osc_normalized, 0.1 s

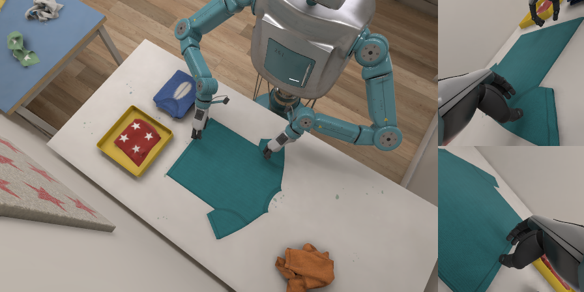R 510 -176 47, 8 1 -100, 98 17 8, 35, tips 15 22 124, 21 72 125, 4 72 126. L 414 127 46, 7 -2 -100, -95 31 -8, 35, tips 15 -22 124, 21 -72 125, 4 -72 126. Base. Camera 839 211 1196, -26 -23 -94, -57 82 -5

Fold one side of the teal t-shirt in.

[0.003, -0.001, 0.001, 0.000, 0.000, 0.000, 0.27, 0.000, 0.000, 0.000, 0.000, 0.000, 0.000, 0.000, 0.000, 0.000, 0.000, 0.000, 0.000, -0.005, 0.001, 0.005, 0.26, 0.000, 0.000, 0.000, 0.000, 0.000, 0.000, 0.000, 0.000, 0.000, 0.000, 0.000, 0.000]
